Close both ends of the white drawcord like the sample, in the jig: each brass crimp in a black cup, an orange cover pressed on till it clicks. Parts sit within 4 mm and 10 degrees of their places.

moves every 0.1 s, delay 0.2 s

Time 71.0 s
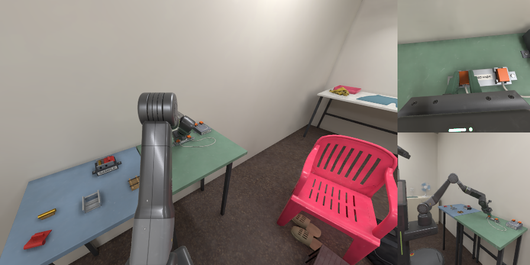C532 R461646456463576553582500557021e470548348

hold
R499512499
hold
hold
R499505499
R499500499498500499513
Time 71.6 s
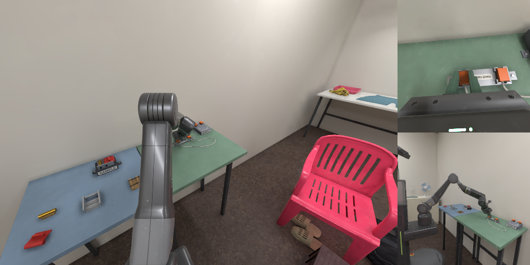C532 R462646456463576554582499557021e470548349

R499499499
hold
hold
hold
R500498498
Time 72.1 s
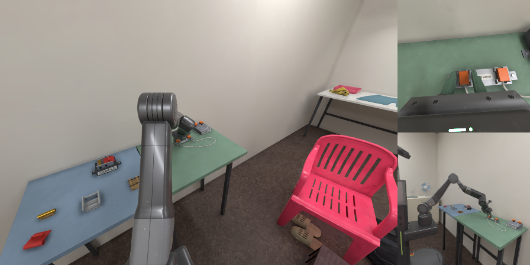C532 R461646456464577553582500557034e470548348

R500497498
R500490499
R500482498500500500516
R500472491
R500467483
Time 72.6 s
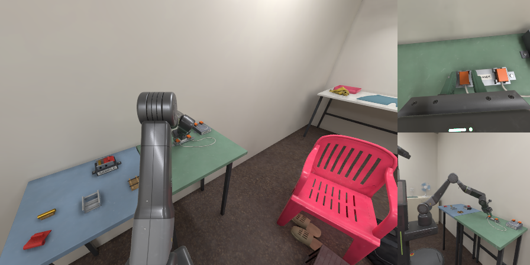C532 R462644455464577552582500557034e470548347

R500465473
R501467466
R501472466
R501478472
R501485480
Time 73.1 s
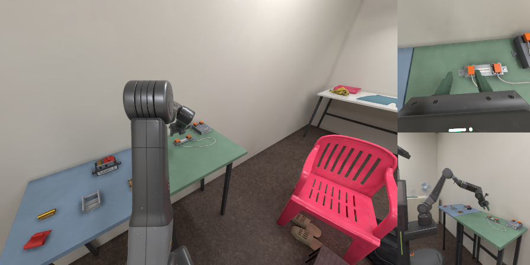C532 R462627443464577553582500557050e470537333

R500491487
R500495493
hold
hold
hold
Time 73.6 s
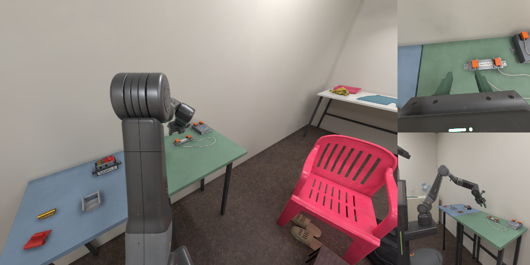C532 R462621436464577553582500557050e470531323

hold
hold
hold
hold
hold
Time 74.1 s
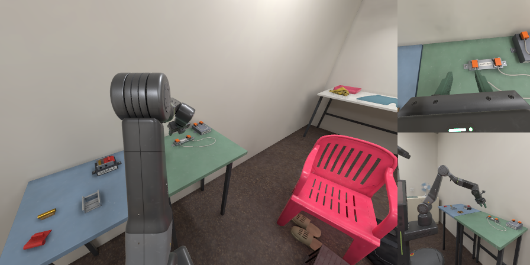C532 R462621436464577552582500557050e470531323

hold
hold
hold
hold
hold
